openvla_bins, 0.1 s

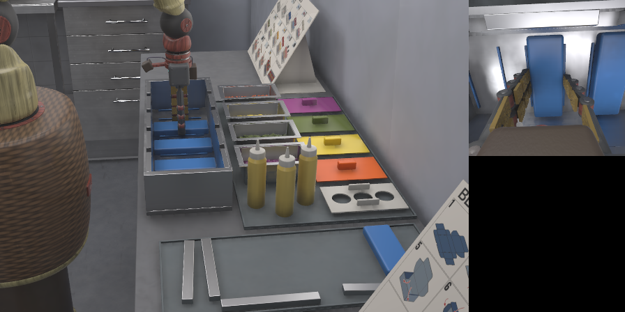R -145 -91 1678, 0 88 47, 13 47 -87, 55. Base. Camera 749, 1 -88 -47

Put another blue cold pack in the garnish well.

128 128 128 127 128 128 127 128 128 128
